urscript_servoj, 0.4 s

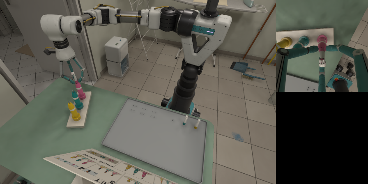R joints 93 72 -74 99 91 -103 -153, 556 -499 161, 0 0 -100, -100 0 0, 21, tips 0 -17 200, 15 9 200, -15 9 200. Torso joints 270. Base. Camera 912 95 704, -60 -35 -72, -51 86 1
servoj([1.6244, 1.2618, -1.2975, 1.7226, 1.5851, -1.7943, -2.6780])
rq_move(224)
set_thumb([0.000, -0.017, 0.200])
set_index([0.015, 0.009, 0.200])
set_middle([-0.015, 0.009, 0.200])
set_torso([0.270])
set_base([0.000, 0.000, 0.0000])

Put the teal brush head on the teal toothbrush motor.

servoj([1.6681, 1.2449, -1.2707, 1.7027, 1.6030, -1.8605, -2.6765])
rq_move(211)
set_thumb([0.000, -0.021, 0.200])
set_index([0.019, 0.011, 0.199])
set_middle([-0.019, 0.011, 0.200])
set_base([0.000, 0.000, 0.0001])
